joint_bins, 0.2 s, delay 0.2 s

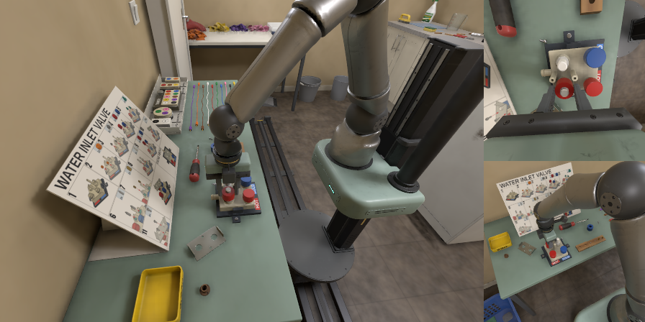R joints -18 25 0 112 0 43 108, 487 145 896, 0 0 -100, -100 1 0, 35. Torso joints 481. Base. Camera 515 555 1379, -11 -73 -67, -99 13 3

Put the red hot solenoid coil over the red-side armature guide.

128 128 128 128 128 128 128 117 128 128 128 128
